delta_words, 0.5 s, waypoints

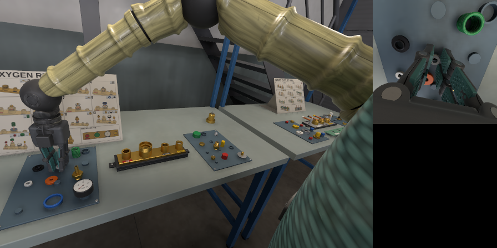R -366 420 438, 0 100 -1, 97 0 22, 15. Camera 1334, 6 45 89, 99 -14 0

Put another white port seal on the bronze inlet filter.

R right 65 up 47 away 24 tipaway 0 close 6
